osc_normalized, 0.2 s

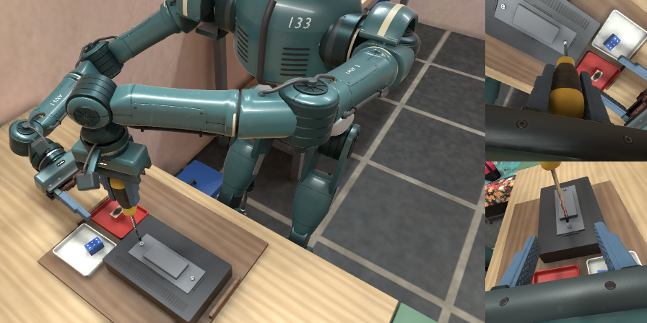R 530 -145 135, 0 93 -37, 100 0 -1, 66. L 530 -48 224, 1 -1 -100, 29 -96 1, 29. Base. Camera 781 375 773, -58 -39 -72, -56 83 0

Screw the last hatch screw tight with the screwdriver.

[0.000, 0.000, 0.000, 0.000, 0.000, 0.000, -0.20, -0.005, 0.007, 0.003, 0.002, -0.003, 0.612, 0.99, 0.000, 0.000, 0.000]
